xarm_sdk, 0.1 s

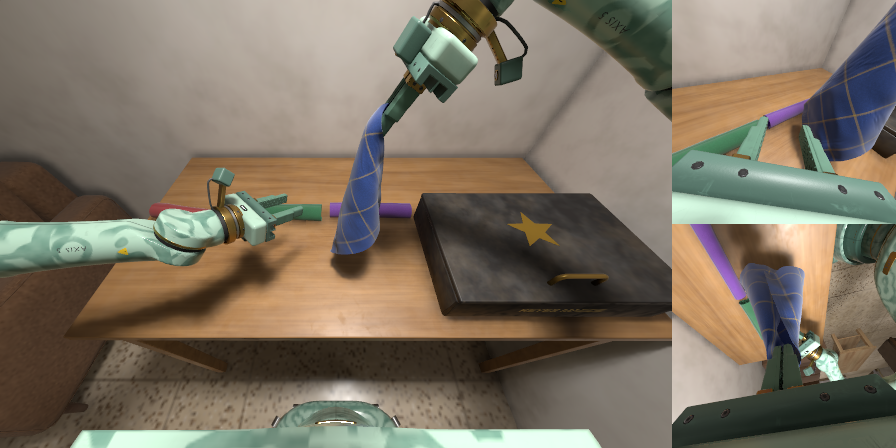R 499 -70 367, 0 50 -87, -100 0 0, 2. L 516 102 178, 67 -66 -34, -70 -71 -1, 44. Base. Head 0 50. Camera 168 0 529, 64 0 -77, 0 -100 0
right.set_servo_cartesian([499.2, -70.2, 366.9, -179.9, 30.0, -90.2])
right.set_gripper_position(13)
left.set_servo_cartesian([516.1, 102.2, 178.3, -178.8, -70.1, -45.7])
left.set_gripper_position(343)
base.move(0.0, 0.0, 0.0)
head.move(-0.1, 50.0)

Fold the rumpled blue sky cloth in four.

right.set_servo_cartesian([499.1, -70.1, 366.9, -179.9, 30.0, -90.2])
right.set_gripper_position(0)
base.move(0.1, -0.1, 0.0)
head.move(-0.2, 50.0)
